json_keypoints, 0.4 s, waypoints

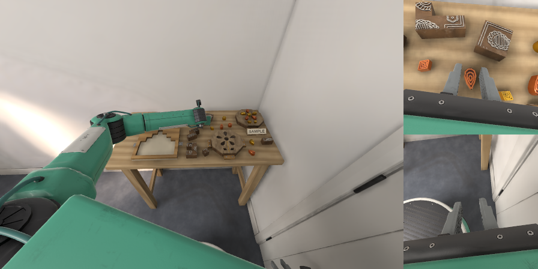R 256 -263 627, 59 26 -76, 43 -90 2, 30. L 782 234 827, 64 13 -75, 19 -98 -1, 31. Base. Head 18 45. Camera 130 25 1417, 67 22 -71, 31 -95 0
{"right": {"points": [185.6, -295.0, 718.6, 245.7, -240.9, 626.6, 267.0, -285.7, 627.6]}, "left": {"points": [705.0, 219.1, 917.8, 787.0, 209.4, 827.1, 777.5, 259.4, 827.4]}, "base": [0.0, 0.0, 0.000], "head": [0.312, 0.790]}

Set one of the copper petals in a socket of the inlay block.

{"right": {"points": [185.6, -294.9, 718.6, 245.9, -240.9, 626.6, 267.2, -285.7, 627.6]}, "left": {"points": [705.0, 219.2, 925.0, 785.3, 217.4, 834.2, 778.9, 251.5, 834.5]}, "base": [0.1, 0.0, 0.000], "head": [0.310, 0.788]}
